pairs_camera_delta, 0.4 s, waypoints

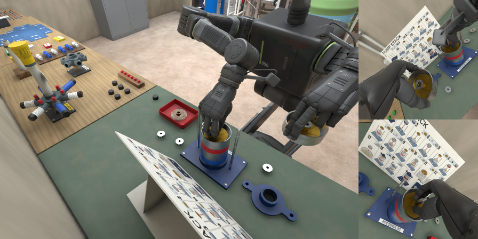R 113 33 583, 4 73 68, -69 51 -51, 12, tips 14 34 125, 24 63 125, 6 61 125, -10 43 56, -22 42 51. L 300 11 458, 5 72 69, 85 -39 35, 84, tips 15 2 125, 23 -99 126, 6 -96 126, -10 -43 56, -22 -42 50. Camera 583, -5 -72 -69

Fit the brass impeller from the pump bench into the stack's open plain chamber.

R: position x=-1 y=+0 z=+0 rotation rx=+0.1 ry=-0.1 rz=+0.1 grip=+4 thumb thumb_x=+0 thumb_y=-2 thumb_z=+0 index index_x=+0 index_y=+3 index_z=+0 middle middle_x=+0 middle_y=+3 middle_z=+0 ring ring_x=+0 ring_y=+0 ring_z=+0 little little_x=+0 little_y=+0 little_z=+0 | L: position x=+0 y=+0 z=-1 grip=-15 thumb thumb_x=+1 thumb_y=-28 thumb_z=+0 index index_x=-1 index_y=+9 index_z=+2 middle middle_x=+1 middle_y=+19 middle_z=-2 ring ring_x=+0 ring_y=+0 ring_z=+0 little little_x=+0 little_y=+0 little_z=+0
